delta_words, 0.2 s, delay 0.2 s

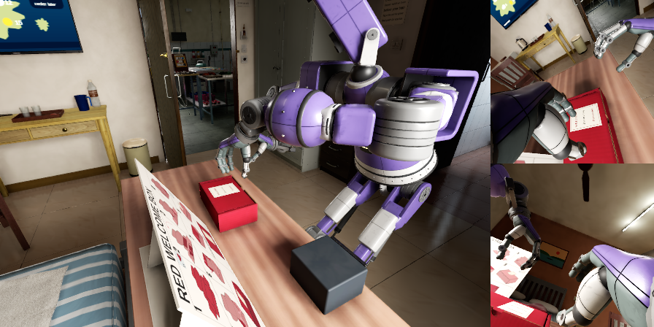R -11 357 844, -67 42 -61, -43 -89 -14, 60, tips 15 9 124, 22 84 125, 4 85 125, -12 85 122. L -33 332 654, 0 100 0, 70 0 -71, 46, tips 15 -17 125, 21 -77 125, 4 -78 126, -12 -77 122. Base. Camera 1254, -1 43 90, 100 2 0

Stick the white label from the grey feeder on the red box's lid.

done
